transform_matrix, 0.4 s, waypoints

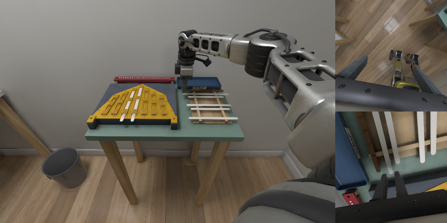R 568 -407 52, 0 1 -100, -85 53 0, 18. L 332 270 321, 0 0 -100, 0 -100 0, 110. Base. Head -31 41. Camera 112 -44 416, 64 -39 -66, -52 -85 0
right matrix: -0.527 -0.850 0.002 0.568 -0.850 0.527 0.007 -0.407 -0.007 0.002 -1.000 0.052; gripper: 0.018
left matrix: 1.000 0.001 0.000 0.332 0.001 -1.000 0.000 0.270 0.000 0.000 -1.000 0.321; gripper: 0.110
base: 0.000 0.000 0.000
head: -0.545 0.716

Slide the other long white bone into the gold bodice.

right matrix: -0.525 -0.851 0.000 0.568 -0.851 0.525 -0.003 -0.407 0.003 -0.001 -1.000 0.028
left matrix: 1.000 0.000 0.000 0.332 0.000 -1.000 0.000 0.270 0.000 0.000 -1.000 0.321
